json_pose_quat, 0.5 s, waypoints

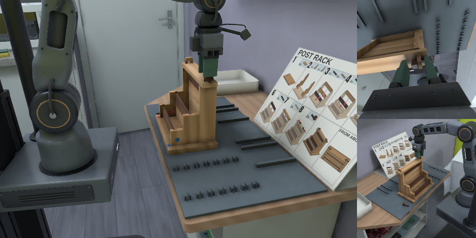R 468 51 250, 0 0 -100, 10 -99 0, 36. Base. Camera 307 -706 457, 9 90 -42, 99 -11 -2
{"arm": {"position": [0.468, 0.051, 0.250], "rotation": [0.000, 0.999, 0.051, 0.000], "gripper": 0.036}, "base": [0.000, 0.000, 0.000]}

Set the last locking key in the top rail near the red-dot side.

{"arm": {"position": [0.426, 0.128, 0.276], "rotation": [0.001, 0.997, 0.083, 0.001], "gripper": 0.032}}
